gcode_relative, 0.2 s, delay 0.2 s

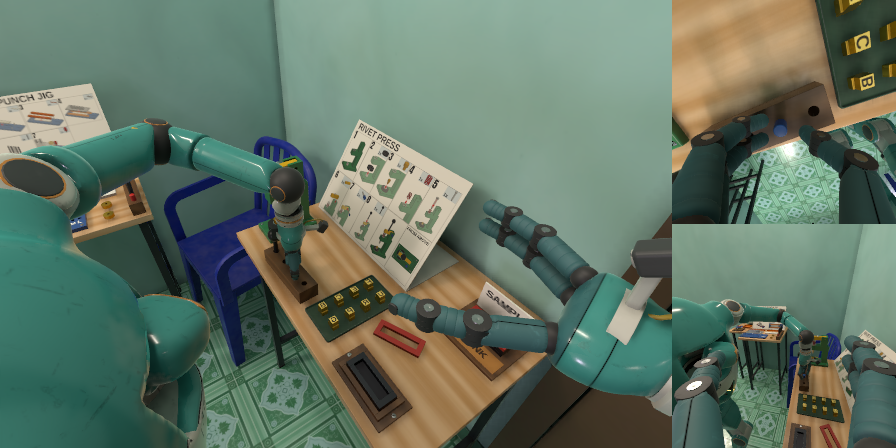R 400 -148 453, -22 97 -7, 97 23 3, 126, tips 0 -75 146, 12 74 147, -12 74 147. L 414 267 64, 0 1 -100, -38 -92 -1, 33, tips 0 25 145, 12 -25 147, -12 -24 146. Base. Camera 191 -274 670, 41 65 -63, 85 -53 0

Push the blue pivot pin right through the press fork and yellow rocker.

T2 G91 G1 X0.1 Y0.3 Z-1.2 A0.0 B0.0 C0.0 S32.7
